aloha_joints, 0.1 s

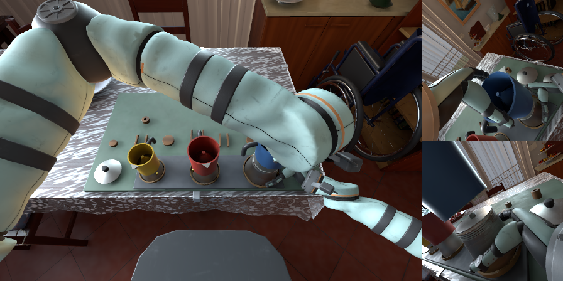R joints 2 62 -35 116 -9 15 123, 370 -161 818, -1 97 -23, 100 1 0, 81, tips 13 -17 100, 18 95 100, 4 96 102. L joints 109 15 -77 111 93 -111 143, 364 -150 985, 4 -6 -100, -97 25 -5, 81, tips 13 12 102, 18 -93 101, 4 -92 103. Torso joints 212. Head 0 49. Camera 152 -3 1319, 52 0 -85, 0 -100 0
[1.908, 0.264, -1.341, 1.942, 1.621, -1.938, 2.492, 1.00, 0.013, 0.012, 0.102, 0.018, -0.093, 0.101, 0.004, -0.092, 0.103, 0.043, 1.077, -0.614, 2.022, -0.153, 0.268, 2.155, 1.00, 0.013, -0.017, 0.100, 0.018, 0.095, 0.100, 0.004, 0.096, 0.102, 0.212, 0.001, 0.856]

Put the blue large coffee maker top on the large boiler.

[1.887, 0.251, -1.363, 1.947, 1.581, -1.928, 2.505, 0.95, 0.012, -0.008, 0.105, 0.017, -0.072, 0.106, 0.004, -0.082, 0.105, 0.043, 1.077, -0.614, 2.022, -0.153, 0.268, 2.155, 1.00, 0.013, -0.017, 0.100, 0.018, 0.095, 0.100, 0.004, 0.096, 0.102, 0.212, 0.001, 0.856]
